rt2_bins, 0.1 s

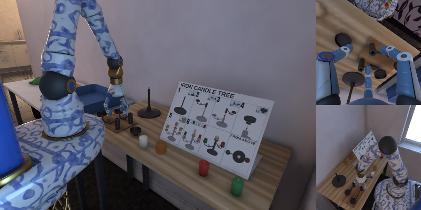R 362 -2 112, -1 -1 -100, 25 97 -1, 68, tips 0 -49 147, 34 19 147, -34 19 147. Base. Camera -354 -584 511, 83 42 -37, 45 -89 1

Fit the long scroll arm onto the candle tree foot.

0 129 130 125 128 128 128 155 128 132 128 126 127 128 130 127 128 128 128 128
